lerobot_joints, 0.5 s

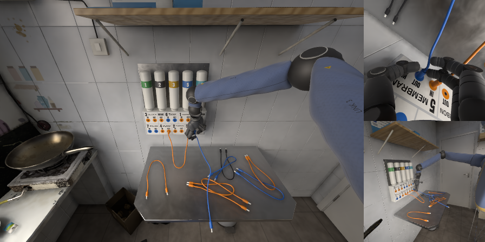R joints 109 12 -120 88 -63 -1 36, 916 10 201, 34 -5 -94, -60 76 -26, 17, tips 0 -21 158, 15 21 160, -15 16 159. Torso joints 714. Base. Head 7 31. Camera 148 8 773, 85 11 -52, 13 -99 0
{"j1.pos": 108.9, "j2.pos": 11.8, "j3.pos": -119.9, "j4.pos": 88.1, "j5.pos": -62.9, "j6.pos": -1.0, "j7.pos": 36.1, "grip.pos": 11, "thumb_x.pos": 0.0, "thumb_y.pos": -21.0, "thumb_z.pos": 158.3, "index_x.pos": 15.2, "index_y.pos": 21.2, "index_z.pos": 159.9, "middle_x.pos": -15.2, "middle_y.pos": 15.8, "middle_z.pos": 158.8, "t1.pos": 713.6, "forward.pos": 0.0, "left.pos": 0.0, "turn_left.pos": 0.0, "pan.pos": 7.5, "tilt.pos": 30.8}

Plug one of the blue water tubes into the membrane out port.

{"j1.pos": 110.4, "j2.pos": 12.9, "j3.pos": -118.9, "j4.pos": 91.5, "j5.pos": -64.3, "j6.pos": -1.1, "j7.pos": 37.7, "grip.pos": 16, "thumb_x.pos": 0.0, "thumb_y.pos": -22.1, "thumb_z.pos": 158.4, "index_x.pos": 15.2, "index_y.pos": 21.9, "index_z.pos": 160.1, "middle_x.pos": -15.2, "middle_y.pos": 25.8, "middle_z.pos": 161.0, "t1.pos": 713.6, "forward.pos": 0.0, "left.pos": 0.0, "turn_left.pos": 0.0, "pan.pos": 7.4, "tilt.pos": 30.8}
